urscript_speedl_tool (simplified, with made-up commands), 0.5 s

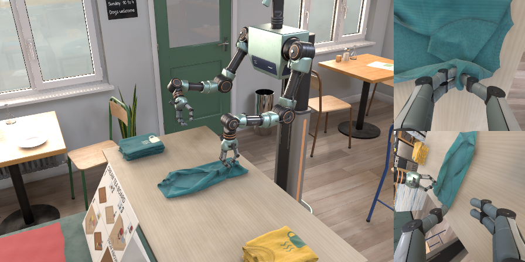R -83 839 1876, 30 69 -66, -69 63 35, 40, tips 0 -29 146, 12 28 147, -12 28 147. L 131 957 1595, 0 100 0, 91 0 42, 1, tips 0 9 143, 12 -9 145, -12 -9 145. Base. Camera 1035, -2 43 90, 100 4 0

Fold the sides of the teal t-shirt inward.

right: speedl(in_tool([0.000, 0.001, 0.000, 0.00, 0.00, 0.00]), a=5)
right: rq_move(173)
right: set_thumb([0.000, 0.000, 0.000])
right: set_index([0.000, 0.000, 0.000])
right: set_middle([0.000, 0.000, 0.000])
left: speedl(in_tool([0.039, -0.001, 0.034, -0.01, 0.00, -0.05]), a=5)
left: rq_move(255)
left: set_thumb([0.000, 0.000, 0.000])
left: set_index([0.000, 0.000, 0.000])
left: set_middle([0.000, 0.000, 0.000])
set_base([0.000, 0.000, 0.000])
